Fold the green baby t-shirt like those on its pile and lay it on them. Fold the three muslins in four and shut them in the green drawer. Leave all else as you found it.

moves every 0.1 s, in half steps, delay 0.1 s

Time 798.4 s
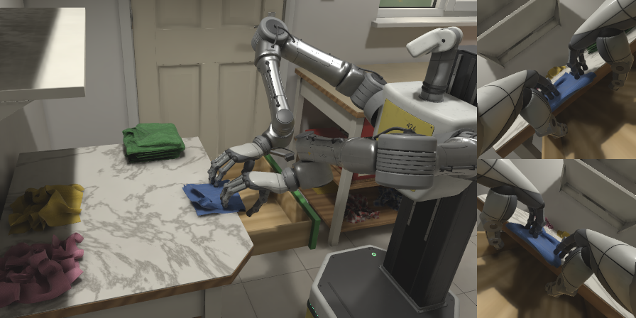C529 R503666509456585471428447455065t512511634i525592636m507592635r489592631e535578599 L512666484448585496585552507065t512490634i525409635m506408635r489408631e587590418

R496490489t501505500i500496500m500495500r500495500 L494490491499502504500t500498500i500502500m500502500r500501500
R496490489499500502500t501504500i500495500m500495500r500496500 L495490494t501496500i500505500m500505500r500503500
R496492489t501504500m500495500r500495500 L495494494t501497500i500505500m500505500r500505500
R497494490t501504500i500495500m500495500r500496500 L494494495i500505500m500505500
R500494490i500494499m500495500r500495500 L497494498t501496500i500505500m500505500r500505500
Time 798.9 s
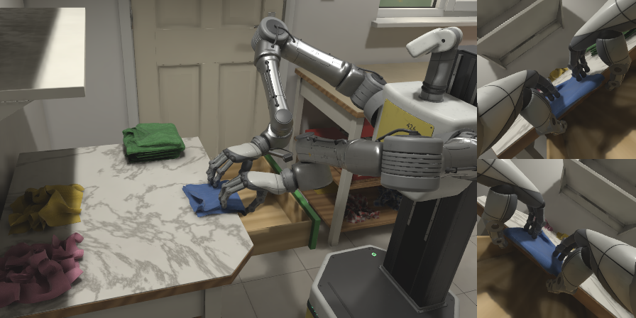C529 R501665506454584471429446455051t513517634i525585636m507584635r489584631e535577597 L510664481446584496584554506053t513483634i525415635m506413635r489415631e588590416

R503494492t500503500i500494499m500496500r500496500 L501492498t501496500i500505500m500505500r500505500
R504492495t500503500i500494500m500496500r500495500 L503492500i500505500m500505500r500505500
R504492495t501503500m500496500r500496500 Lt501497500i500505500m500505500r500505500
R504492495t501503500i500496500m500495500r500495500 L502494501t501497500i500505500m500505500r500505500
Rt501504500i500495500m500496500r500496500 L503494500t501496500i500505500m500505500r500504500
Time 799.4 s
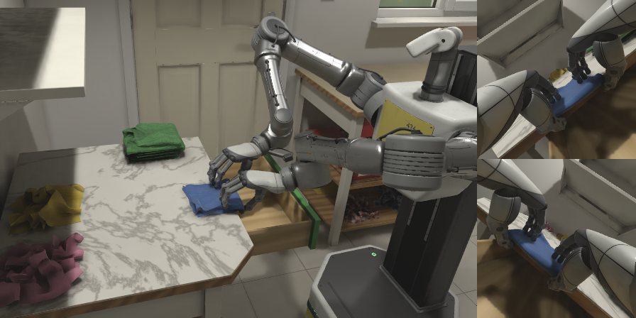C529 R501663504454584471429446455039t514522634i525577635m507577635r489577631e535576595 L509663481446584496584554506040t514478634i525423635m506421635r489423632e589589416

R504494498t501505500i500495500m500495500r500495500 L503492500t501495500i500505500m500505500r500505500
R506494499i500495500m500496500r500496500 L504494501i500504500m500505500r500504500
R508494499t501504500i500495500m500495500r500495500 L506494502t501495500i500505500m500505500r500505500
R507496500i500496500m500496500r500496500 L506494502i500504500m500505500r500504500
R507496500t501504500i500495500m500495500r500495500 L506494502t501495500i500505500m500505500r500505500
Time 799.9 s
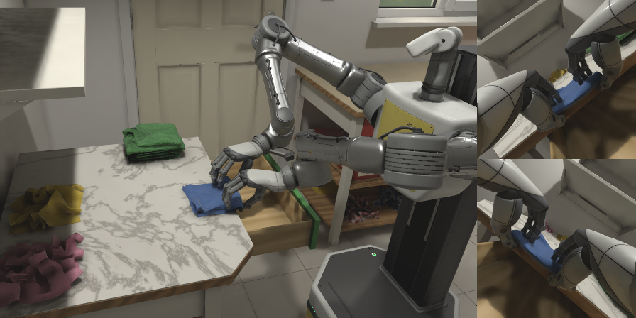C529 R502662504454584471429446455026t515528634i525570635m506570635r489570631e535576595 L510662481446584496584554506027t515472634i525430635m506429635r489430632e589588415

Rt501507501i500496500m500496500r500496500 L506496502i500504500m500505500r500504500
R506496502t501505501i500495500m500495500r500495500 L506498502t501495500i500505500m500505500r500505500
R506498502t501504500i500496500m500496500r500496500 L506498502i500504500m500505500r500504500
Rt501505500i500495500m500496500r500496500 L506498502t501496500i500505500m500505500r500505500
R504498501t501506500i500494500m500495500r500495500 Lt501496500i500506500m500505500r500506500
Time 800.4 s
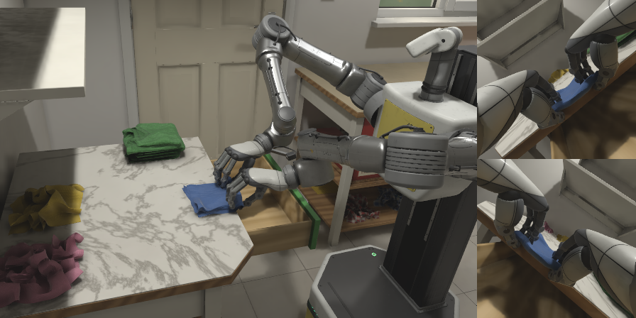C529 R503662504454584471429446455012t516534635i525563636m506563635r489563631e536575595 L511662481446584496584554506013t516466634i525437636m506437635r489437632e590588415

R504498501i500494500m500495500r500495500 L504498501t501496500i500506500m500505500r500506500
Rt501505500i499494500m500494500r500495500 Lt501495500i500507499m500506499r500506499
Rt501506500i499493499m500494500r500495500 Lt501495500i500507499m500506500r500506499
Rt501507499i499493498m500493499r500495500 Lt501495500i500507499m500506500r500506500
Rt501505498i499495498m500496498r500495500 L501500498t501494500m500506500r500504500
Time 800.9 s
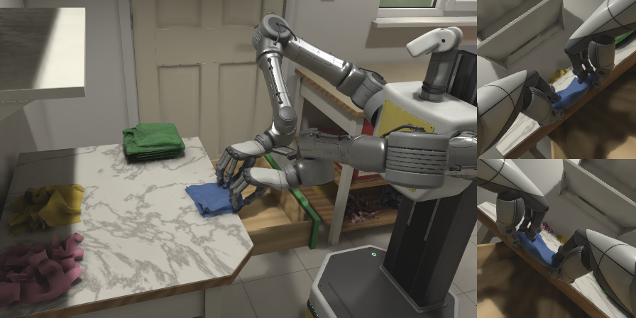C529 R504661504454584471429446455003t516538636i525558637m507558637r489556632e536575595 L511661481446584496584554506003t516462635i526444636m506443636r489445631e590588415

Rt502513496i498491497m499494497 Lt501494498i498504498m500503498
Rt502520494i497488496m499492496 Lt502486496i497508497m500504497
Rt503523492i497486495m499491496 Lt502480493i496512495m499506496
Rt503523492 Lt502479493i497513495m499507497
Rt503523492 Lt502479493
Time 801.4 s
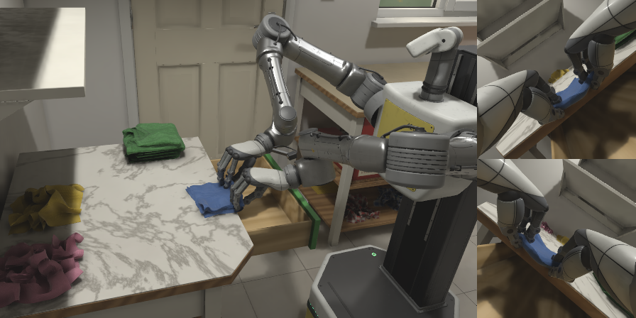C529 R504661504454584471429446455001t517539636i526555636m507557637r489552632e536575595 L511661481446584496584554506000t517461635i525445636m507445636r489448632e590588415

Rt503523492 Lt502479493
Rt503523492 Lt502479493
Rt503523492 Lt502479492
Rt503523492 Lt502479492
Rt503523492 Lt502479492
R503504502501500498500t503523492 L503500500t502479492
R508504503t503523492 L506500502500500497500t502479493
R515504507504500495500t503523492 L514500505501500496500t502479493
R523504510505500494500t503523492 L521500509500500493500t502479493
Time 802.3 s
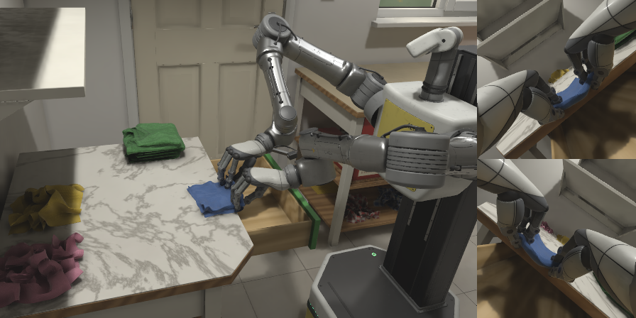C529 R504661504454584471429446455001t516539636i527554636m507558637r489552632e536575595 L512661481446584496584554506000t516461635i527446636m506446636r489448632e590588415

R530504513506500492500t503523492 L529500512500500490500t502478492
R532506514507502490500t503523492 L532502514500500490500t502479492
R531504516507502490500t503523492e508482496 L532502514501498488500t502479493
R532506514506500489500t503523492e507484498 L530504513500498487500t502479493
R529512515507500488500t503523492 L529510512500500487500t502479493
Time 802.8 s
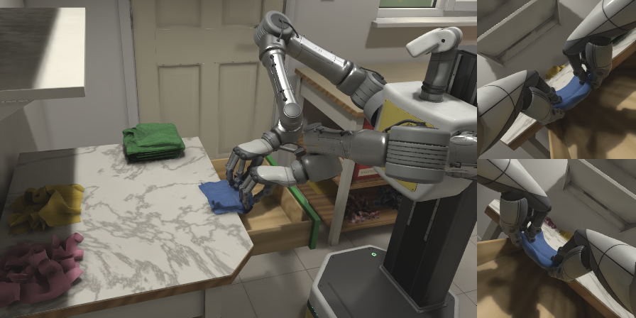C529 R511662507460588476425453453000t516539636i527553635m506556637r489552632e537572595 L519662484453588497588547507000t517461635i527446636m506446636r489448632e590585417

R527520513510500487500t503523492 L527520513501502486500t502479492
R525528514510500487500t503523492 L526530512502500484500t502479492
R523534513507500488500t503523492 L523534513502500484500t502479492
R520536513507500488500t503523492 L520534510501500486500t502479493
R517534511510498487500t503523492 L516534509501500486500t502479493
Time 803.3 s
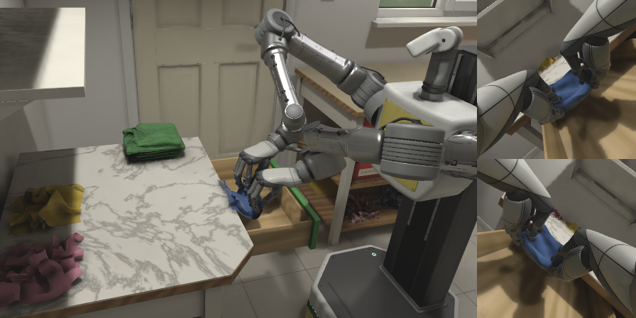C529 R518669510470594481420465451000t516539636i527553636m506556637r489552632e538571594 L525668488465593498593535508000t517461635i527446636m506446636r489448632e588586419

R514532508510498487500t503523492 L512534507501500486500t502479493
R511534506507500488500t503523492 L511534506501500486500t502479492
R508534506507500488500t503523492 L509534504501500486500t502479492e489508511
R506532505509500489500t503523492 L506532502501500486500t502479492e491510508
R505530504507500490500t503523492 L504530501500500487500t502479492
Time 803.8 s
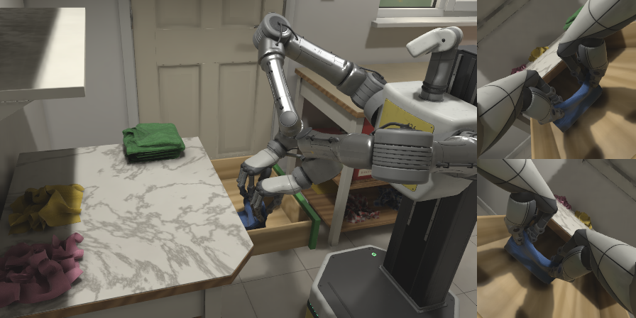C529 R522678512481597488417477448000t516539636i527553636m506556637r489552632e536574592 L529678490477597498597523508000t517461635i527446636m506446636r489448632e585589421

R503530502506500492500t503523492 L504530501500500490500t502479493
R502528504505500494500t503523492e493512487 L502528501500500493500t502479493
R502526504503500492500t503523492e494512488 L502528501500500493500t502479493
R502524501505500494500t503523492 L503524500500500493500t502479492
R502520501504500495500t503523492 L501520498500500493500t502479492
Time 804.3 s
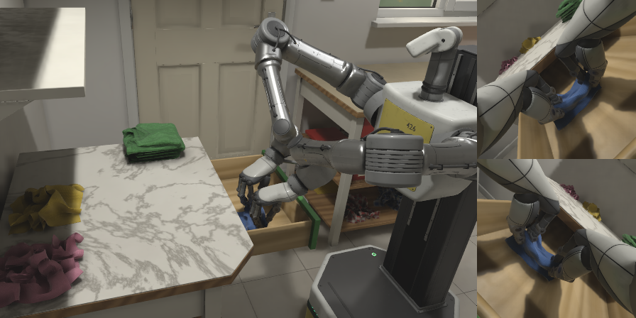C529 R523686513488599492416486447000t516539636i527553636m506556637r489552632e535577589 L530685491486599499599514508000t517461635i527446636m506446636r489448632e583592422

R500514503502500497500t503523492 L501514498t502479492
R499508502504502498500t503523492 L501508498498500496500t502479492
R499504502t503523492 L501504498t502479492
Rt503523492 Lt502479492
R502500501t503523492 Lt502479492
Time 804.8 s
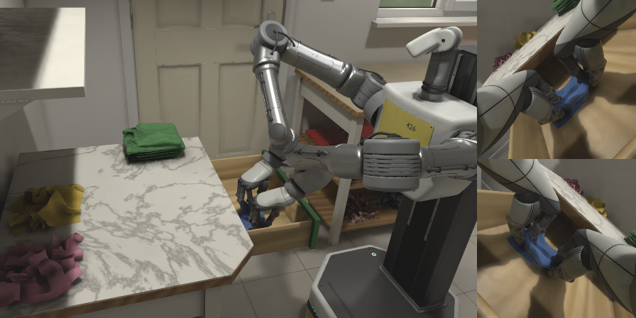C529 R523689513492599494416490447000t516539636i527554636m506556637r489552632e534578588 L530689491490599500599510507000t517461635i527446636m506446636r489448632e582594422

Rt503523492 Lt502479493
Rt503523492 Lt502479493
R502496501502500501500t503523492 L501496498499498502500t502479493
R500490500500500503500t503523492 L501490498498498503500t502479492
R497478500498500506500t503523492 L500480497498498506500t502479492
R494468501496502512500t503523492 L496468495497498510500t502479492
R493458500495502514500t503523492 L494458495496498515500t502479492
